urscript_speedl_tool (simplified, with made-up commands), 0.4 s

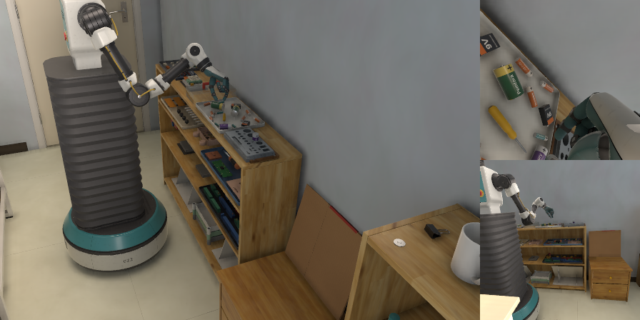R -68 736 1808, 5 89 -45, 99 0 12, 10, tips 15 29 124, 16 65 125, 6 43 74, -10 40 66, -21 39 59. Base. Camera 1723, 1 50 86, 100 -3 0

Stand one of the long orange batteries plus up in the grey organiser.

speedl(in_tool([0.157, -0.072, 0.037, 0.02, 1.21, 0.11]), a=5)
rq_move(223)
set_thumb([0.000, -0.003, 0.000])
set_index([-0.002, -0.001, -0.001])
set_middle([0.000, 0.000, 0.000])
set_ring([0.000, 0.000, 0.000])
set_little([0.002, 0.000, -0.002])
set_base([0.000, 0.000, 0.000])
